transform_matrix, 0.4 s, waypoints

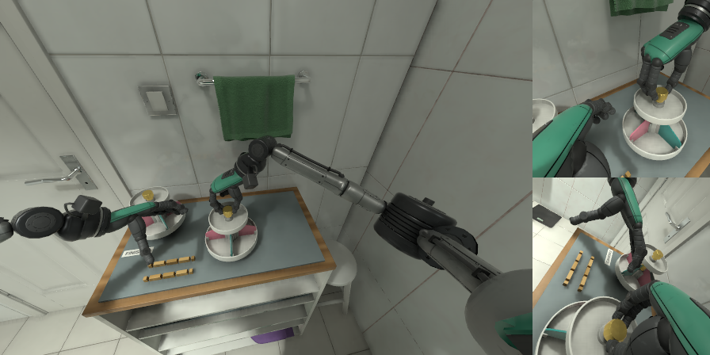R 489 28 166, -2 0 -100, 24 97 0, 21, tips 16 28 124, 23 65 125, 7 62 125, -10 43 55, -22 42 51. L 430 172 163, -17 -54 -82, -95 31 0, 96, tips 15 28 114, 21 -120 114, 4 -122 116, -13 -122 112, -28 -118 91. Base. Camera 112 -16 553, 79 -15 -60, -17 -98 1
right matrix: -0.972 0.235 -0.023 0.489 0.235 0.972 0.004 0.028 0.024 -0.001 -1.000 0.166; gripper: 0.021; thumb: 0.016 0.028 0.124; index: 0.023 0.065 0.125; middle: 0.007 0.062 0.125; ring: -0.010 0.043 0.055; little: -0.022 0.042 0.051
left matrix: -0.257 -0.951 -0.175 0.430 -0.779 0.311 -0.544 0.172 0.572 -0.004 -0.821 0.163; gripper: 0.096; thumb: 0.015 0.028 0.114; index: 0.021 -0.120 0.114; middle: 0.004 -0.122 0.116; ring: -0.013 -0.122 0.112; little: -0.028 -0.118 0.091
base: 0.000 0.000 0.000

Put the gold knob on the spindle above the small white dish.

right matrix: -0.372 0.928 -0.008 0.489 0.928 0.372 0.031 0.026 0.032 0.004 -0.999 0.160; gripper: 0.006; thumb: 0.020 0.066 0.107; index: 0.021 0.046 0.118; middle: 0.006 0.045 0.117; ring: -0.010 0.044 0.055; little: -0.021 0.041 0.051
left matrix: -0.256 -0.951 -0.175 0.432 -0.779 0.310 -0.545 0.172 0.572 -0.003 -0.820 0.163
